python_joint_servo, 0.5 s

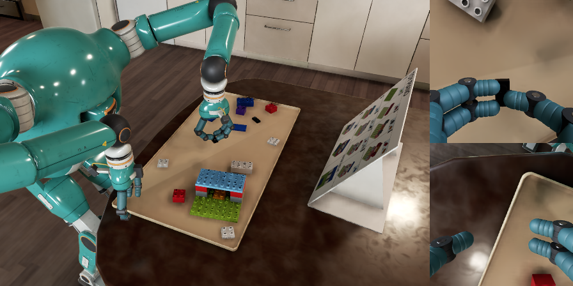R joints 123 81 -91 138 93 -76 -31, 376 -190 43, 1 -1 -100, -41 91 -1, 58, tips 0 -38 136, 12 37 137, -12 37 137. L joints 131 66 -96 116 -78 75 -57, 461 130 64, 0 1 -100, -68 -73 -1, 3, tips 0 11 129, 12 -10 131, -12 -9 130. Torso joints 327. Base. Camera 832 -648 722, -34 71 -62, 90 43 0
right.servo_j([2.152, 1.417, -1.594, 2.411, 1.627, -1.318, -0.550])
right.gripper.move(0.058)
right.move_thumb(0.000, -0.038, 0.136)
right.move_index(0.012, 0.037, 0.137)
right.move_middle(-0.012, 0.037, 0.137)
left.servo_j([2.291, 1.149, -1.670, 2.031, -1.370, 1.316, -0.998])
left.gripper.move(0.003)
left.move_thumb(0.000, 0.011, 0.129)
left.move_index(0.012, -0.010, 0.131)
left.move_middle(-0.012, -0.009, 0.130)
torso.move(0.327)
base.move(0.000, 0.000, 0.000)

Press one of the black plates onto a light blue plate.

right.servo_j([2.149, 1.421, -1.595, 2.414, 1.625, -1.318, -0.551])
right.move_thumb(0.000, -0.039, 0.136)
right.move_index(0.012, 0.036, 0.137)
right.move_middle(-0.012, 0.036, 0.136)
left.servo_j([2.296, 0.814, -1.591, 1.688, -1.334, 1.384, -1.361])
left.gripper.move(0.000)
left.move_thumb(0.000, 0.009, 0.128)
left.move_index(0.012, -0.007, 0.130)
left.move_middle(-0.012, -0.007, 0.129)
